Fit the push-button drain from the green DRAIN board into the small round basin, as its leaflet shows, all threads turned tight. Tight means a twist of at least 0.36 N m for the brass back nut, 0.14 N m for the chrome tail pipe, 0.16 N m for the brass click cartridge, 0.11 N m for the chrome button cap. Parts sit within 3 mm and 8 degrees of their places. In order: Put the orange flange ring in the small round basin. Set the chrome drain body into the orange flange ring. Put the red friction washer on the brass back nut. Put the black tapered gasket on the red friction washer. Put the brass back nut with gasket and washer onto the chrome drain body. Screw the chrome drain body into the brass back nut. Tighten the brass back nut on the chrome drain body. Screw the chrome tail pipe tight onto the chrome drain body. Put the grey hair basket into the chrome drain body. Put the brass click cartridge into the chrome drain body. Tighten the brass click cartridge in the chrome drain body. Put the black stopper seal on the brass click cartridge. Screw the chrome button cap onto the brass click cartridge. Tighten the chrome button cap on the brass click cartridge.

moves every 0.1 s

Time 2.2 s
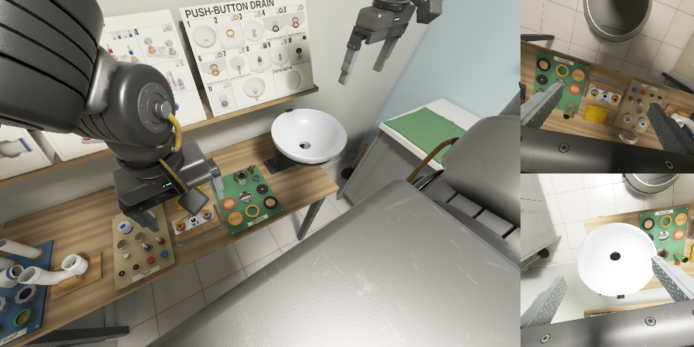C553 R561558370500600500415500448110e599482319 L467581292500600500415500448110e421477261 E468553

hold
B500500498
B500500494
B500500487
B500500480
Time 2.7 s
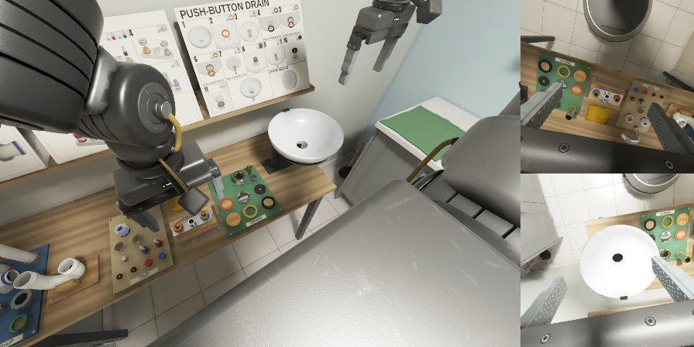C553 R561558370500600500415500448110e598482320 L467581292500600500415500448110e421477260 E468553

B500500474
R502500500 B500500468
B500500462
R501500499 B500500456
B500500452
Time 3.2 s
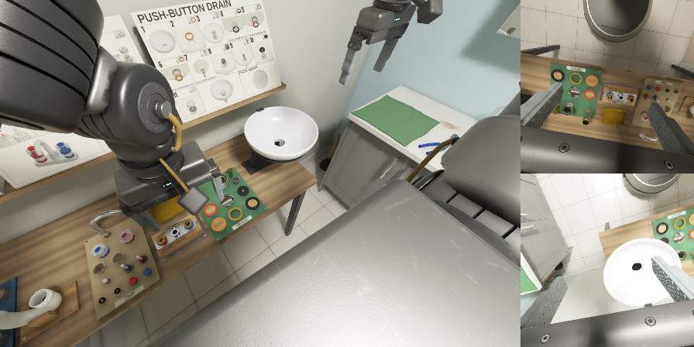C553 R561558369500600500415500448110e599482319 L467581292500600500415500448110e421477261 E468553

B500500447
L501500500 B500500441
B500500436
B500500432
R501500499 B500500428
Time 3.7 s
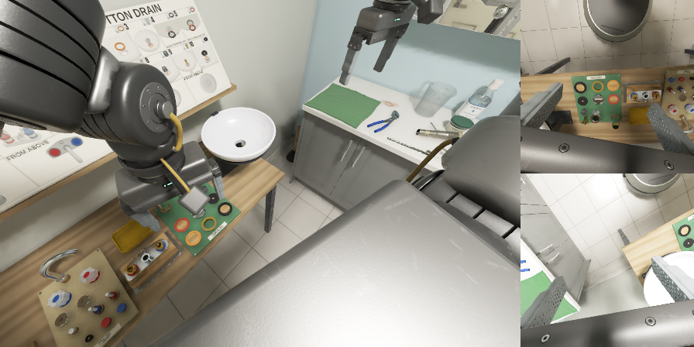C553 R561558369500600500415500448110e596482321 L467581292500600500415500448110e420477258 E468553

B500500427
R501499499 B500500422
B500500420
B500500419
B500500418
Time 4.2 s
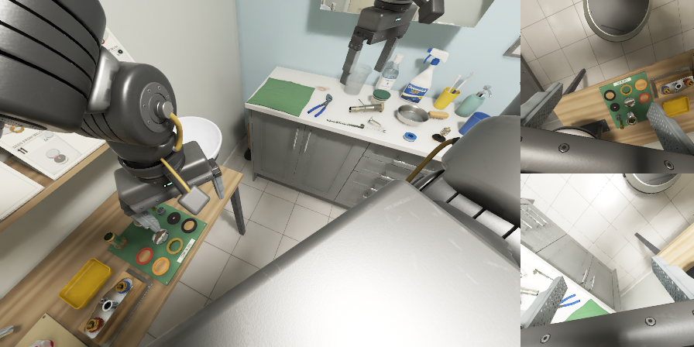C553 R561558369500600500415500448110e596482321 L467581292500600500415500448110e420477258 E468553

B500500417
B500500416
B500500415
B500500417
B500500418
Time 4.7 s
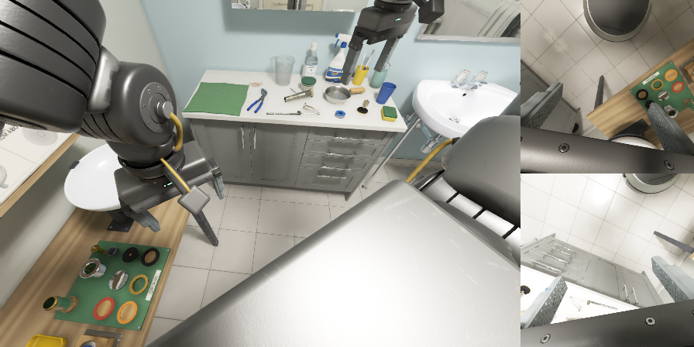C553 R561558369500600500415500448110e596482321 L467581292500600500415500448110e420477258 E468553

B500500419
B500500420
B500500423
B500500425
B500500431
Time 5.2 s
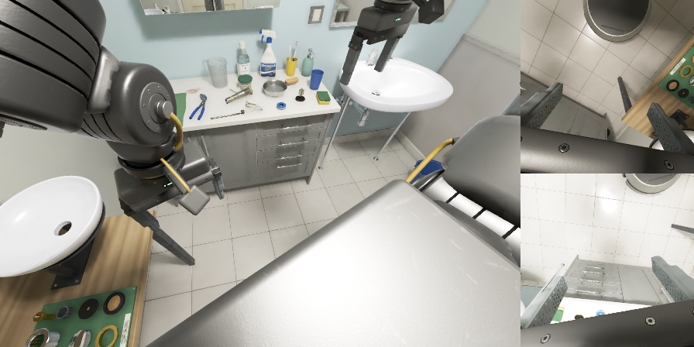C553 R561558369500600500415500448110e596482321 L467581292500600500415500448110e420477258 E468553

B500500433
B500500439
B500500442
R498500500 B500500448
B500500452
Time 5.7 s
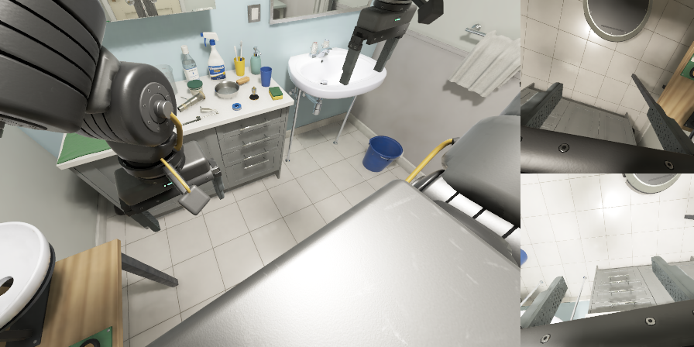C553 R561558369500600500415500448110e597482320 L467581292500600500415500448110e420477259 E468553

B500500458
B500500464
B500500470
B500500476
L499500499 B500500482
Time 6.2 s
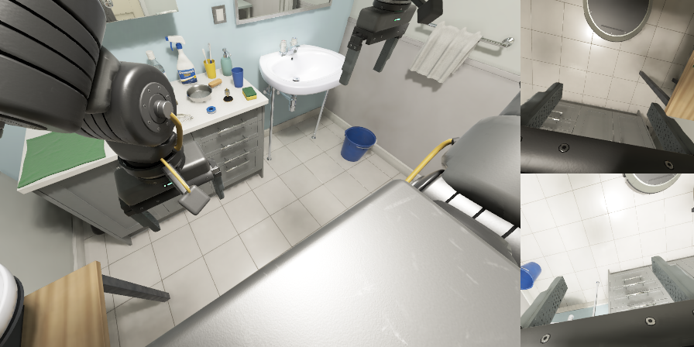C553 R561558369500600500415500448110e598482319 L467581292500600500415500448110e420477260 E468553

R498499500 L498500499 B500500488
hold
B505500499
B514500500
B526500500
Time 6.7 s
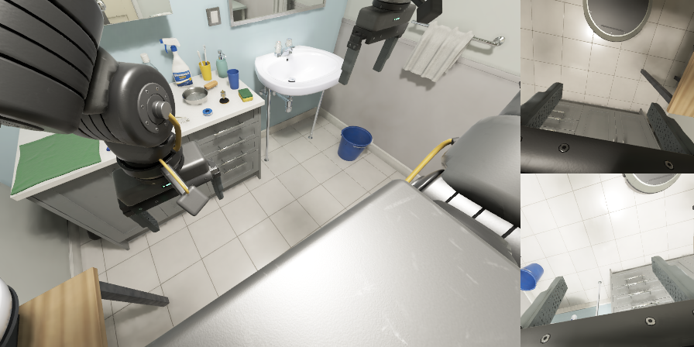C553 R560558370500600500415500448110e599482319 L467580292500600501415500448110e420477261 E468553

B537500501
B548500501
B555500500
B560500500
B564500500
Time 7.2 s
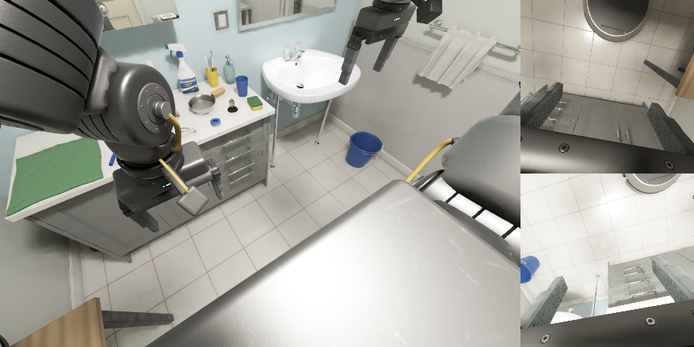C553 R561558370500600500415500448110e600482316 L467581292500600500415500448110e422477258 E468553

B563500500
B563500500
B558500500
B553500500
B545500500
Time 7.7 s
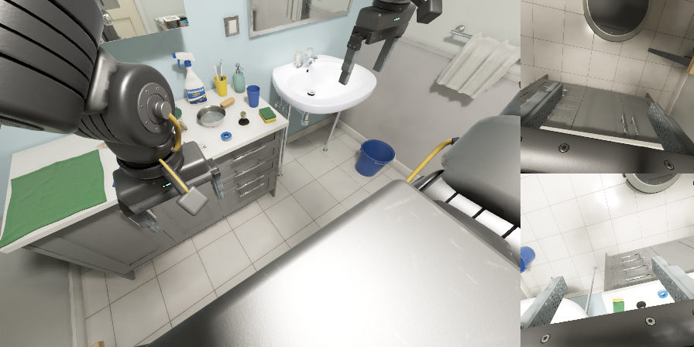C553 R561558369500600500415500448110e599482318 L467581291500600500415500448110e421477260 E469553

B535500500
B523500500
B511500500
B503500502
B499500508
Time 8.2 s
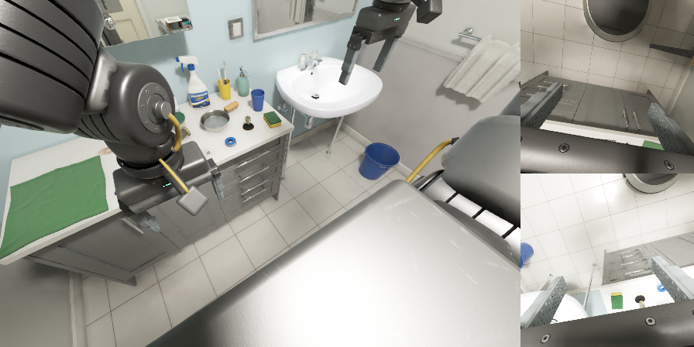C553 R561558369500600500415500448110e599482318 L467581292500600500415500448110e421477261 E469553

B499500516
B500500525
R496501503 B500500532
B500500540
B500500546
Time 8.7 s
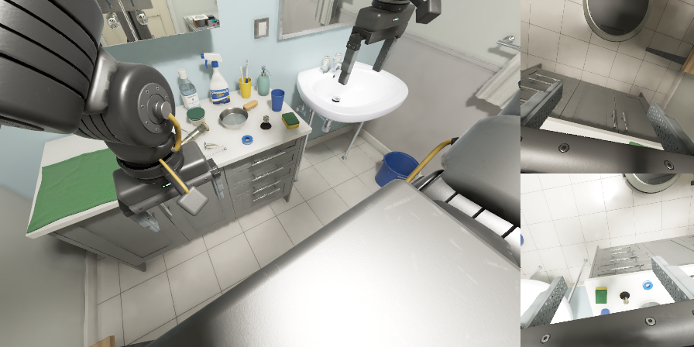C553 R560558370500600500415500448110e600482317 L467581291500600500415500448110e421477262 E468553

L500499498 B500500553
R499499498 B500500558
B500500563
B500500568
L499500500 B500500573
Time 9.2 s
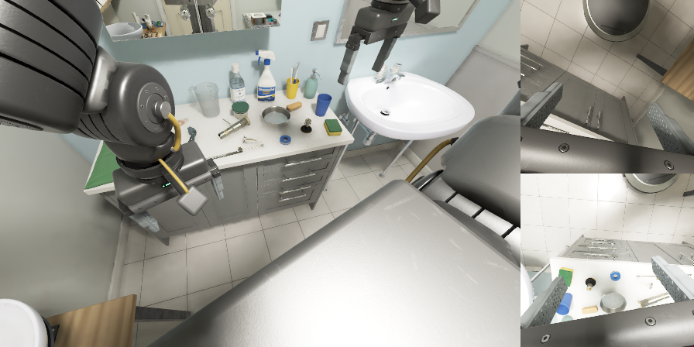C553 R560558370500600500415500448110e601482316 L467581292500600500415500448110e421477263 E468553

B500500577
B500500577
B500500580
R499499499 B500500582
B500500583
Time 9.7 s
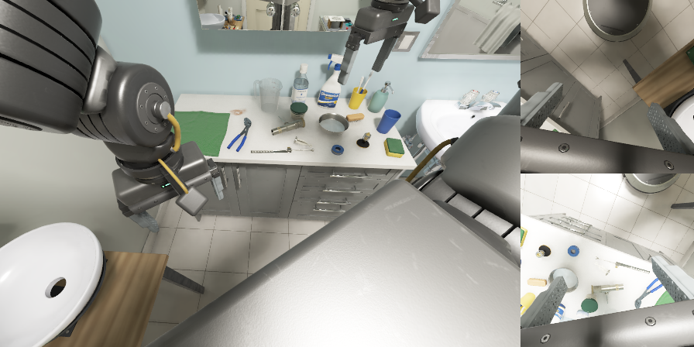C553 R560558370500600500415500448110e601482316 L467581291500600500415500448110e422477263 E468553

B500500583
L499500499 B500500582
B500500579
B500500578
B500500575
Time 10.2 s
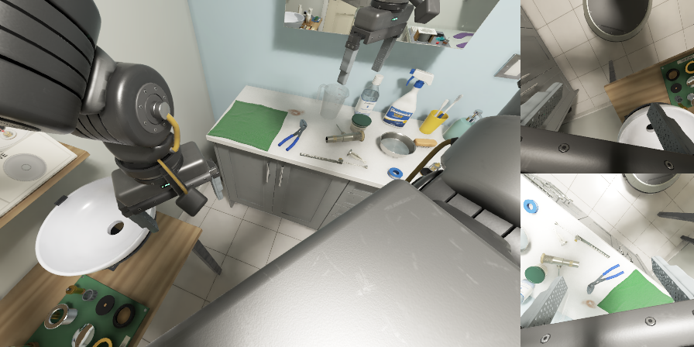C553 R560558370500600500415500448110e601482316 L467581291500600500415500448110e421477263 E468553

B500500571
B500500566
R501500499 B500500562
B500500556
L501500500 B500500550
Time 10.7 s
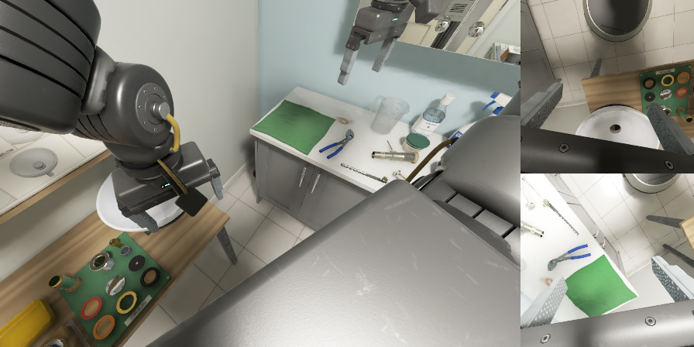C553 R560558370500600500415500448110e600482317 L467581291500600500415500448110e421477262 E468553

B500500542
R501500500 B500500536
R502500500 B500500528
B500500521
B500500513
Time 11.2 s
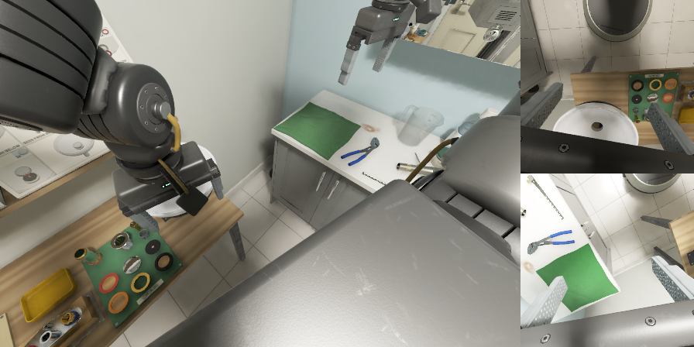C553 R560558370500600500415500448110e599482318 L467581292500600500415500448110e421477261 E468553

R501500499 L501499500
hold
L501500500
R501500500
hold
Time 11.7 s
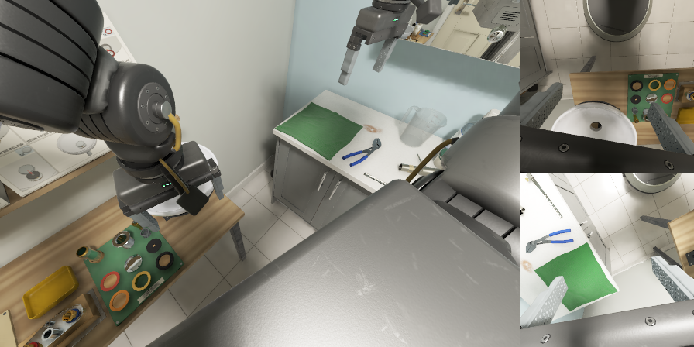C553 R561558369500600500415500448110e599482319 L467581292500600500415500448110e420477261 E468553

hold
hold
R500501500 L500502500
R500508500e500508500 L500507500e500508500
R500516500e500517500 L500516500e500516499
R500524500e501523500 L500523500e500523500
